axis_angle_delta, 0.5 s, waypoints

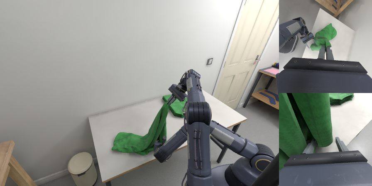R 512 75 79, 66 -53 -53, -63 -78 -1, 69. L 523 62 449, 18 52 -83, 91 23 34, 5. Base. Camera -78 530 1016, 77 -34 -55, -41 -91 -1

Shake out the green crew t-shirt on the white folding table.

right position: 0.6 -0.4 -0.3; rotation: 0.34 0.67 0.66 0.1; gripper: 4.4
left position: 0.0 0.0 0.0; rotation: 0.76 -0.62 0.20 0.2; gripper: 0.0
